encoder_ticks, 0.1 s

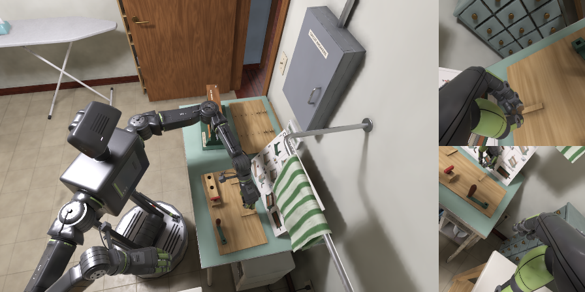R joints 94 81 -56 130 -75 82 -162, 341 -258 291, 1 0 -100, 82 57 1, 96, tips 15 -12 123, 21 106 124, 4 106 125, -13 107 122, -28 104 102. L joints 92 40 -99 86 90 -45 3, 583 137 96, 1 0 -100, -74 68 -1, 6, tips 15 -35 125, 24 -55 125, 6 -58 126, -10 -43 56, -22 -42 51. Torso joints 446. Base. Camera 595 -357 1212, -17 56 -81, 94 34 3
3114,2975,1416,3528,1190,2986,209,96,15,-12,123,21,106,124,4,106,125,-13,107,122,-28,104,102,3093,2509,919,3023,3070,1541,2085,6,15,-35,125,24,-55,125,6,-58,126,-10,-43,56,-22,-42,51,446,0,0,2048

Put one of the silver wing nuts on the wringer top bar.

3115,2974,1417,3528,1189,2987,209,96,15,-12,123,21,106,124,4,106,125,-13,107,122,-28,104,102,3137,2630,907,3156,2995,1510,2235,0,16,-54,118,23,-48,122,5,-47,121,-10,-43,56,-21,-41,52,446,0,0,2048
